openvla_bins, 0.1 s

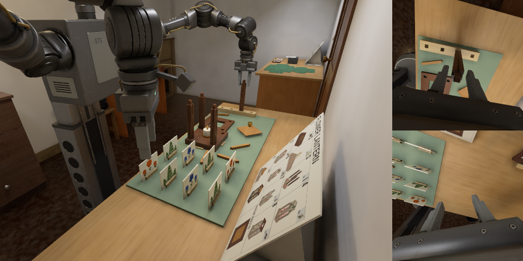R -98 27 439, 1 89 47, 4 46 -88, 58. L 264 -259 1181, 1 89 47, 88 22 -43, 38. Base. Camera 1312, -1 -89 -46

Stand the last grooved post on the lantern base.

128 128 128 128 128 128 135 128 133 131 128 128 128 87 128 128 128
